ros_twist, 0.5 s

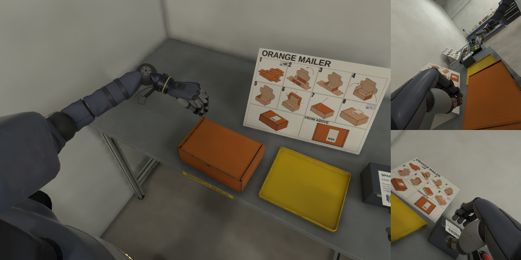R 545 -494 972, 70 27 -66, 62 24 75, 36, tips 15 23 124, 21 73 125, 4 74 125, -12 73 122, -27 74 109. L 612 108 1022, 10 -49 -87, -16 85 -50, 0, tips 15 -43 124, 21 -53 126, 4 -51 125, -13 -51 122, -27 -53 109. Base. Camera 111 -223 1675, 51 37 -78, 51 -86 -7

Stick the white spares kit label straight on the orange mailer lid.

right_twist: {linear: {x: 0.002, y: -0.068, z: -0.011}, angular: {x: 0.07, y: -0.16, z: 0.01}}
right_gripper: {position: 0.030}
right_thumb: {thumb_x: 0.000, thumb_y: -0.012, thumb_z: 0.003}
right_index: {index_x: 0.000, index_y: -0.002, index_z: 0.000}
right_middle: {middle_x: 0.000, middle_y: -0.002, middle_z: 0.000}
right_ring: {ring_x: 0.000, ring_y: 0.000, ring_z: 0.000}
right_little: {little_x: 0.000, little_y: 0.000, little_z: 0.000}
left_twist: {linear: {x: 0.000, y: 0.000, z: 0.000}, angular: {x: 0.00, y: 0.00, z: 0.00}}
left_gripper: {position: 0.000}
left_thumb: {thumb_x: 0.000, thumb_y: 0.000, thumb_z: 0.000}
left_index: {index_x: 0.000, index_y: 0.000, index_z: 0.000}
left_middle: {middle_x: 0.000, middle_y: 0.000, middle_z: 0.000}
left_ring: {ring_x: 0.000, ring_y: 0.000, ring_z: 0.000}
left_little: {little_x: 0.000, little_y: 0.000, little_z: 0.000}
cmd_vel: {linear: {x: 0.000, y: 0.000}, angular: {z: 0.000}}
